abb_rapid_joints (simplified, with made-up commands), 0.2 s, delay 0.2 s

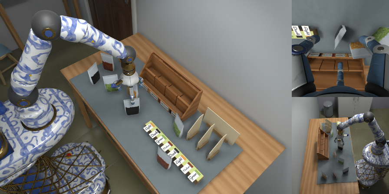R joints 23 28 0 106 0 46 -80, 473 -176 194, 0 0 -100, 53 85 0, 109, tips 0 -65 147, 53 31 147, -53 31 147. Torso joints 566. Base. Camera 51 -760 1078, 41 46 -79, 74 -67 0
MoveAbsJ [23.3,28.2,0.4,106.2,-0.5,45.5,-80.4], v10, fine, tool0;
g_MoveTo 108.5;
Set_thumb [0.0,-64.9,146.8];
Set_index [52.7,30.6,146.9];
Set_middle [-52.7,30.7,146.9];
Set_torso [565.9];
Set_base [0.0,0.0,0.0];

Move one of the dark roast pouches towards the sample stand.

MoveAbsJ [23.3,28.7,0.4,106.3,-0.5,44.9,-80.3], v20, fine, tool0;
g_MoveTo 78.6;
Set_thumb [0.0,-52.7,146.7];
Set_index [36.9,21.1,146.8];
Set_middle [-36.9,21.1,146.7];
